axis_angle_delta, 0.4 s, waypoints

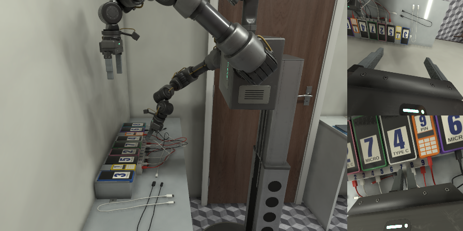R 525 -190 896, 50 4 -86, 7 -100 0, 11. L 572 183 1339, 0 0 -100, 0 100 0, 110. Base. Camera 299 1087 1502, 5 -94 -34, -100 -6 0

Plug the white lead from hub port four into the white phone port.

right position: 0.9 0.1 -0.1; gripper: 0.0
left position: 0.0 0.0 0.0
base: 0.0 0.0 0.0
